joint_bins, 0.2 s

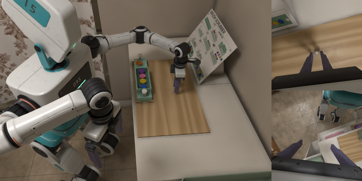R joints 142 38 -113 98 -49 96 -126, 400 -184 284, 0 0 -100, 0 100 0, 128. L joints 70 61 -61 92 -100 101 50, 478 387 47, 0 0 -100, 38 -92 0, 32. Torso joints 274. Base. Camera 641 -458 926, -30 61 -73, 91 42 -2

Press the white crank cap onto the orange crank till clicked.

128 128 128 128 128 128 128 255 122 128 126 128 125 121 128 63 128 128 128 128
